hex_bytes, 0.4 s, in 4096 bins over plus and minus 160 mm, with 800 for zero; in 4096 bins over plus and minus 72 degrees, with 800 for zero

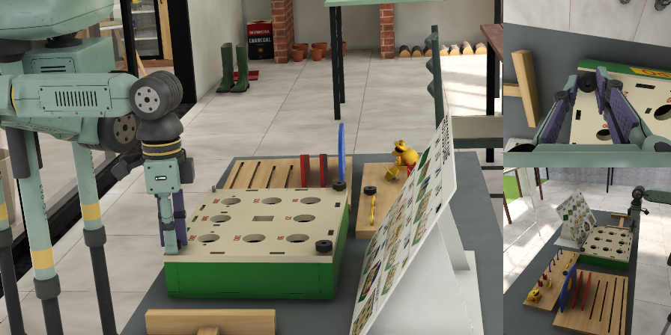R -170 509 1300, 0 100 0, 4 0 100, 25. Base. Camera 611, -2 29 96, 100 7 0

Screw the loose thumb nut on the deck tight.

7F97FD8088017FB809AA8800800800
